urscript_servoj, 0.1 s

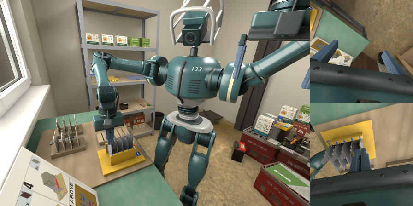R joints 103 33 -115 99 -82 71 -5, 465 -143 980, 0 0 -100, 92 -39 0, 2. L joints -12 134 37 96 136 -101 30, 372 309 1306, 0 0 -100, 0 100 0, 110. Torso joints 453. Base. Camera 755 288 1350, -76 -54 -36, -59 80 5
servoj([1.8005, 0.5824, -2.0039, 1.7333, -1.4256, 1.2462, -0.0823]) # right
rq_move(249) # right
servoj([-0.2055, 2.3432, 0.6411, 1.6758, 2.3720, -1.7542, 0.5231]) # left
rq_move(0) # left
set_torso([0.453])
set_base([0.000, 0.000, 0.0000])

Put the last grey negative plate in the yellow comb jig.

servoj([1.7870, 0.5799, -2.0089, 1.7308, -1.4387, 1.2348, -0.0789]) # right
rq_move(255) # right
set_base([0.000, 0.000, -0.0001])
